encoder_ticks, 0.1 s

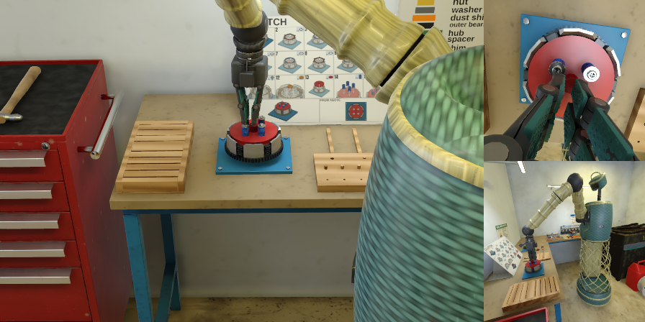R joints 121 7 -51 101 59 -48 -4, 589 -678 129, 1 1 -100, -99 -16 -1, 12. Torso joints 725. Base. Camera 103 688 895, 30 -80 -53, -94 -34 -3
3429,2131,1464,3199,2714,1502,2004,12,725,0,0,2048

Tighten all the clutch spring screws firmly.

3443,2151,1474,3193,2685,1515,1918,12,725,0,0,2048
